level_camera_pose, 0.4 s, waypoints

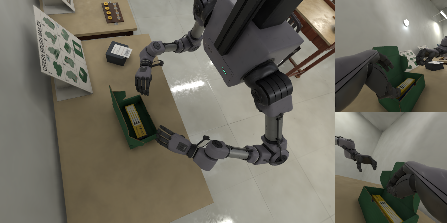R 20 777 440, 10 62 -78, -23 -75 -63, 0, tips 15 45 123, 21 53 125, 5 50 125, -11 51 121, -29 52 109. L 120 757 228, -47 65 59, 78 62 -6, 59, tips 15 -10 124, 24 -83 125, 5 -84 126, -14 -84 122, -36 -84 109. Base. Camera 1718, 15 91 40, 99 -17 0
R505694360510562422477425437000t500500500i500500500m500500500r500500500l500500500 L530689307453565559578562494059t500500500i500500500m500500500r500500500l500500500 B500500500

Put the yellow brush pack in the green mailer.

R516696358502565424502424435000t501502499i500498499m500498499 L521688290447556563583549527059t501500500i500499500r500501500
